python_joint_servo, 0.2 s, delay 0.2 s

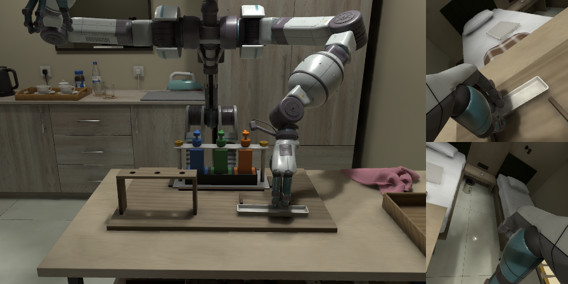R joints 110 88 -52 121 -103 99 -128, 532 -510 522, 0 0 -100, 91 -42 0, 119, tips 21 -14 152, 30 130 154, 6 130 155. L joints 117 40 -124 89 53 -39 73, 842 217 53, -1 0 -100, -100 4 1, 16, tips 21 -40 153, 34 -76 155, 9 -76 154. Torso joints 486. Base. Camera 1794 46 535, -95 -2 -31, -2 100 0
right.servo_j([1.915, 1.540, -0.904, 2.117, -1.790, 1.733, -2.238])
right.gripper.move(0.119)
right.move_thumb(0.021, -0.014, 0.152)
right.move_index(0.030, 0.130, 0.154)
right.move_middle(0.006, 0.130, 0.155)
left.servo_j([2.040, 0.695, -2.172, 1.554, 0.933, -0.676, 1.271])
left.gripper.move(0.016)
left.move_thumb(0.021, -0.040, 0.153)
left.move_index(0.034, -0.076, 0.155)
left.move_middle(0.009, -0.076, 0.154)
torso.move(0.486)
base.move(0.000, 0.000, 0.000)

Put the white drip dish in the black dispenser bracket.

left.servo_j([2.022, 0.690, -2.166, 1.541, 0.920, -0.675, 1.282])
left.gripper.move(0.017)
left.move_thumb(0.021, -0.039, 0.153)
left.move_index(0.033, -0.076, 0.155)
left.move_middle(0.009, -0.076, 0.155)
